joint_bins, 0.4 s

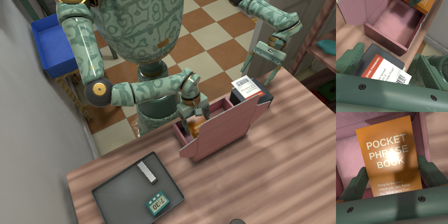R joints 60 26 -89 94 68 -93 -66, 465 -111 123, 33 -7 -94, -21 -98 0, 85. L joints 36 31 -28 80 112 -98 -31, 499 169 212, 6 -71 -70, -99 -14 6, 94. Torso joints 506. Base. Camera 766 -428 930, -45 28 -85, 65 76 -9

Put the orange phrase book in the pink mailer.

109 108 122 76 97 170 108 183 127 127 130 127 129 127 113 218 128 128 128 128
